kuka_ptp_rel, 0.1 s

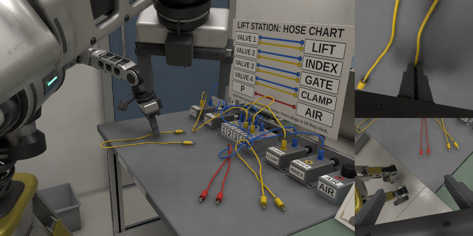R joints 134 68 -100 111 134 -86 -24, 358 -206 317, 10 51 -85, 96 -28 -5, 100. L joints 61 90 -76 132 67 -71 59, 342 351 23, 26 5 -96, -21 98 0, 3. Torso joints 383. Base. Camera 287 -673 431, 12 94 -33, 99 -12 0

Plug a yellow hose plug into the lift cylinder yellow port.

L: PTP_REL {A1 -0.16, A2 0.28, A3 -0.15, A4 0.27, A5 -0.20, A6 0.26, A7 0.12}
L: GRIP(0.0)
